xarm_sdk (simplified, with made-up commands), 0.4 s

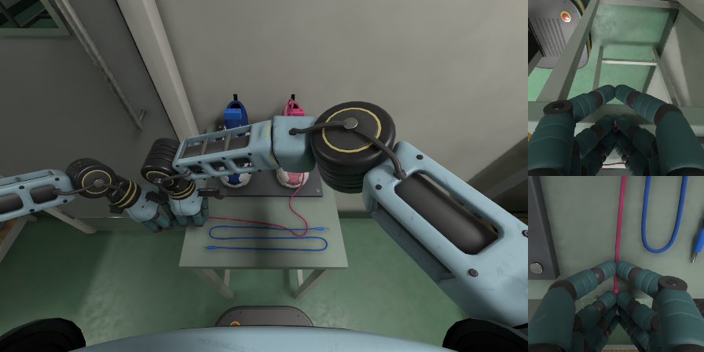R 382 173 836, 0 -1 -100, -100 0 0, 0, tips 19 -6 131, 19 7 130, -19 7 131, -19 -7 131. L 380 234 820, 2 -44 -90, 100 5 0, 0, tips 19 5 131, 19 -8 130, -19 -9 131, -19 8 131. Base. Head 0 55. Camera 140 3 1371, 56 0 -83, 0 -100 0
right.set_servo_cartesian([382.1, 173.1, 835.9, -179.9, -0.6, -89.8])
right.set_gripper_position(0)
right.move_thumb(18.6, -6.2, 130.6)
right.move_index(18.6, 7.0, 130.3)
right.move_middle(-18.6, 6.9, 131.0)
right.move_ring(-18.6, -6.6, 131.0)
left.set_servo_cartesian([380.3, 234.1, 820.3, 179.9, 25.9, 92.6])
left.set_gripper_position(0)
left.move_thumb(18.8, 5.4, 130.7)
left.move_index(18.6, -7.7, 130.2)
left.move_middle(-18.6, -8.5, 130.7)
left.move_ring(-18.6, 7.8, 130.9)
base.move(0.0, 0.0, 0.0)
head.move(0.1, 55.0)

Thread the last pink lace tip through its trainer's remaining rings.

right.set_servo_cartesian([382.6, 165.2, 847.9, -179.9, -0.8, -89.8])
right.set_gripper_position(71)
right.move_thumb(18.5, -14.4, 131.5)
right.move_index(18.6, 15.0, 131.4)
right.move_middle(-18.6, 13.7, 131.0)
right.move_ring(-18.6, -13.3, 131.0)
left.set_servo_cartesian([380.5, 234.2, 820.3, 179.9, 25.9, 92.6])
left.move_thumb(18.8, 2.9, 129.7)
left.move_index(18.6, -4.4, 128.7)
left.move_middle(-18.6, -4.1, 129.1)
left.move_ring(-18.6, 3.4, 129.3)
base.move(0.0, 0.1, 0.0)
